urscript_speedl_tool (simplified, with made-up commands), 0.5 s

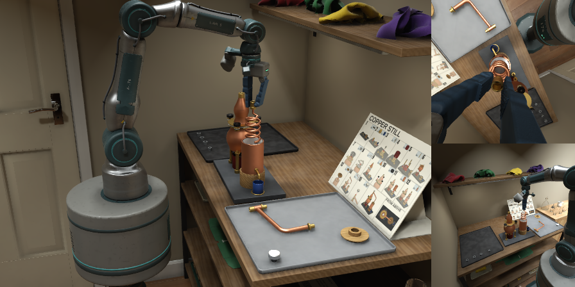R 112 495 1671, -1 100 1, -85 -2 53, 20. Base. Camera 825, -1 36 93, 100 2 0

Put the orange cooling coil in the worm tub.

speedl(in_tool([0.000, -0.001, 0.015, 0.00, 0.00, 0.00]), a=5)
rq_move(221)
set_base([0.000, 0.000, 0.000])
